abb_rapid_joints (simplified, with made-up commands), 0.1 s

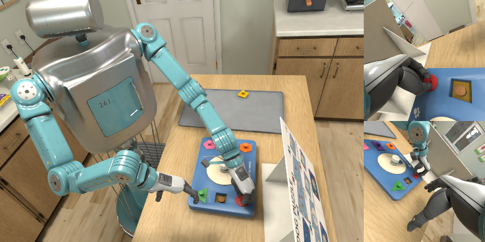R joints 47 13 -31 90 41 -84 -8, 542 -74 162, 0 0 -100, 70 71 0, 96, tips 15 -12 123, 21 106 124, 4 106 125. L joints 52 6 -37 54 20 -56 18, 651 119 50, 4 -1 -100, -98 17 -4, 7, tips 15 -33 124, 24 -56 125, 6 -53 125. Torso joints 402. Base. Camera 931 -263 883, -60 41 -68, 66 74 -14
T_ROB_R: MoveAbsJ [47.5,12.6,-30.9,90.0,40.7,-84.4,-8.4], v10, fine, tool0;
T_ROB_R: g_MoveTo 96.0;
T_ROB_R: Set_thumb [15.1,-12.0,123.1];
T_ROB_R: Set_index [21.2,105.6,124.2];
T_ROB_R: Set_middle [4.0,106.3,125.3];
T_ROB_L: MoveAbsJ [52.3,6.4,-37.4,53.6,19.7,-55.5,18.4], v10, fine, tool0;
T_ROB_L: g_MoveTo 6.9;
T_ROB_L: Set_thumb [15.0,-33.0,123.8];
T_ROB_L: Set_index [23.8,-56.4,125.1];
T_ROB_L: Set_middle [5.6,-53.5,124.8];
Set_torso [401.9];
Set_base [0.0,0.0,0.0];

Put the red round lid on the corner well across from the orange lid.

T_ROB_R: Set_thumb [15.0,-12.0,123.1];
T_ROB_L: MoveAbsJ [52.3,6.4,-37.4,53.4,19.8,-55.5,18.3], v20, fine, tool0;
T_ROB_L: g_MoveTo 9.1;
T_ROB_L: Set_thumb [14.9,-31.8,123.8];
T_ROB_L: Set_index [24.0,-58.5,125.1];
T_ROB_L: Set_middle [5.6,-54.5,124.8];
Set_base [-0.1,0.1,0.0];
